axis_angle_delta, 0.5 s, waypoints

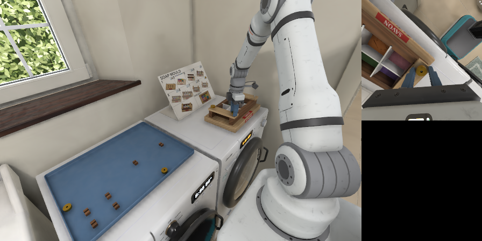R 434 -377 960, 0 1 -100, -73 68 1, 34. Base. Camera 78 351 1424, 61 -57 -54, -71 -70 -7

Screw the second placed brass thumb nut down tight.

position: 0.0 0.0 0.0; rotation: 0.01 0.00 1.00 63.3
base: 0.0 0.0 0.0
